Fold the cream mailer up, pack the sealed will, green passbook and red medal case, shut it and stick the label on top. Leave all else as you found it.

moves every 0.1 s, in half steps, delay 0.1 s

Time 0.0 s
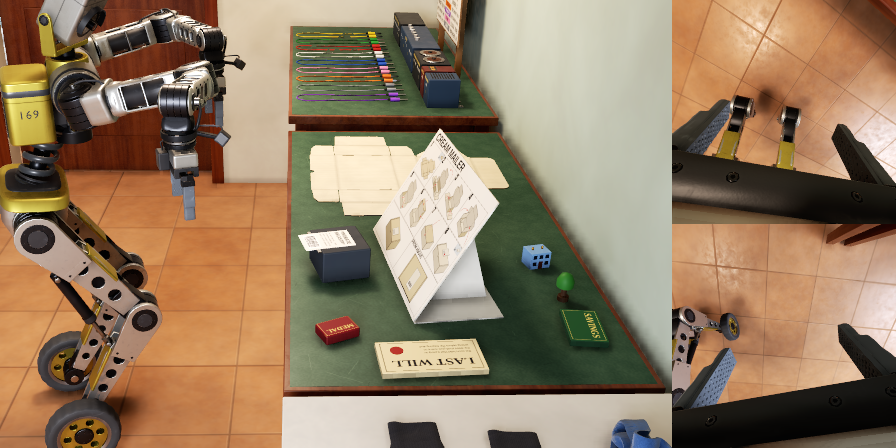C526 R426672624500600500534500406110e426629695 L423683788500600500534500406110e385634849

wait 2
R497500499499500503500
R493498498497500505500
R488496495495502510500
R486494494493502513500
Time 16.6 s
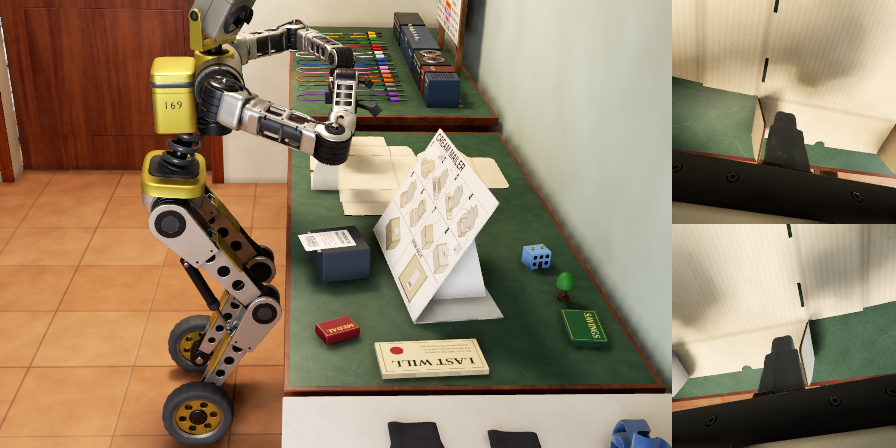C526 R516702770499600506502506400000e502664699 L515702825500600494502494400000e476648890

R579504437 L575506567
R576518436496500500500 L575520567504500500500
R576522436 L575524567504500500500
R578524435496500498500 L575524567
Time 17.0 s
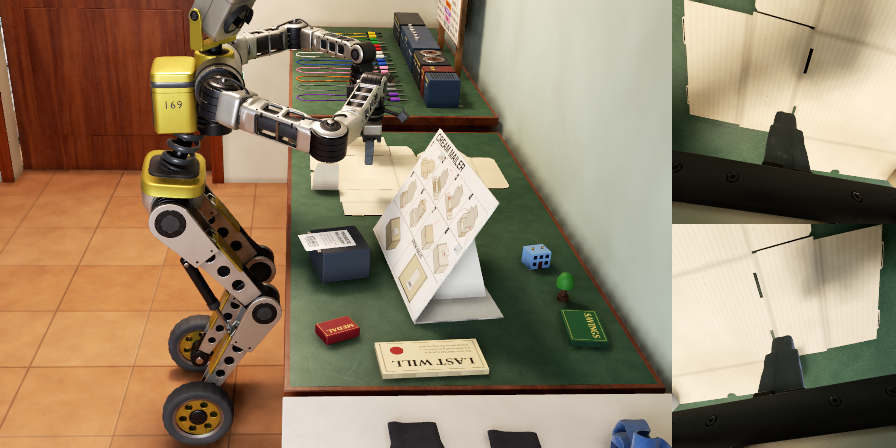C526 R532704757499600503502503400000e499662693 L531704840500600497502497400000e477649889

R578526435496500498500 L575524567503500498500
R576526439 L574526563504500500500
R571530444497500499500 L571530558504500500500e526504469
R560540460497500499500 L561540541
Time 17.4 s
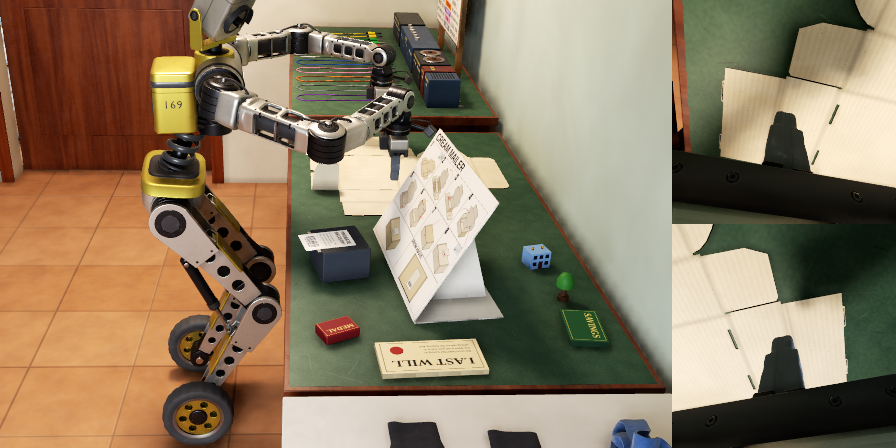C526 R548710744499600501502501400000e499663692 L546710853499600499502499400000e481652884

R550550478 L549548524
R538554494 L537556508
R529554502499500498500 L531556501
R516546504 L520546498
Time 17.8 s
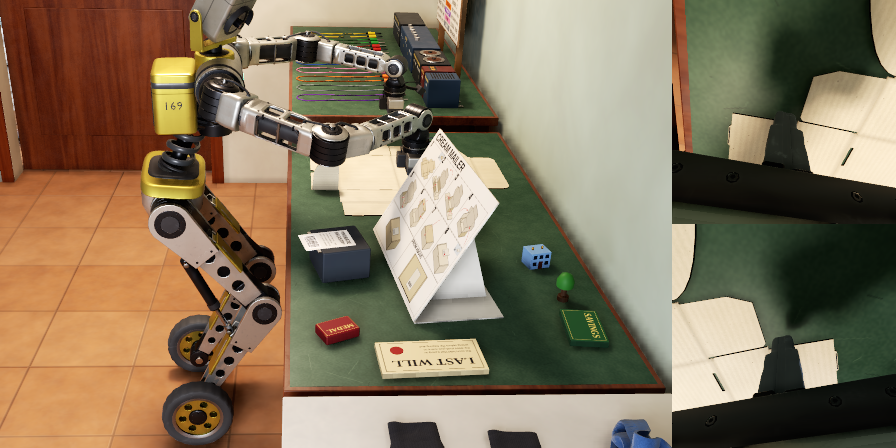C526 R557721741499600500502500400000e500666697 L555721856499600499502499400000e486657876

R508534505 L509534495
R503516517 L501518483
R499502526 L500502472
R498488524 L502486476
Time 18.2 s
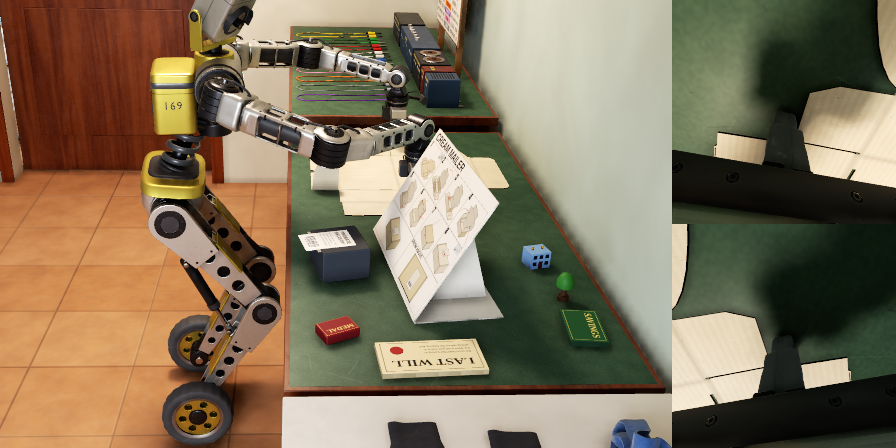C526 R558725744500600500502500400000e501668700 L556725853500600500502500400000e488659873

R500472512 L501470490
R501458513 L499458487
R500452519 L500454481
R498450529 L502452471
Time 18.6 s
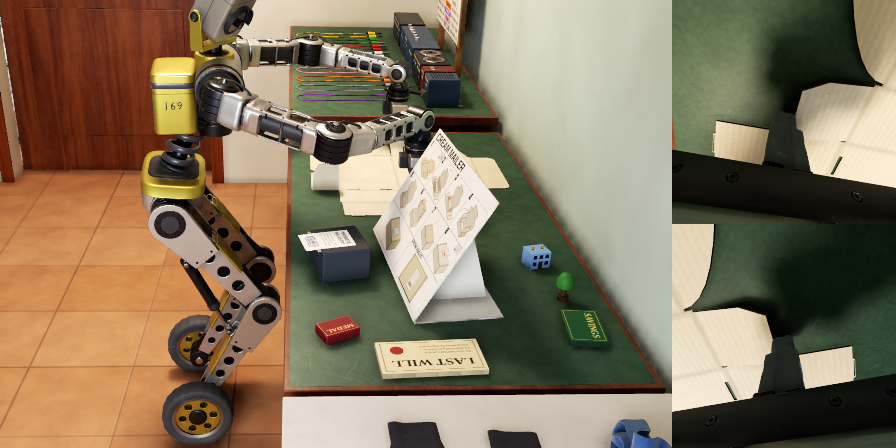C526 R558718746500600499502499400000e503665701 L556718851500600501502501400000e488656873

R498450540 L502450460
R499454549 L501456451e510474482
R499464557 L501464443e511474479
R498476564 L501476434
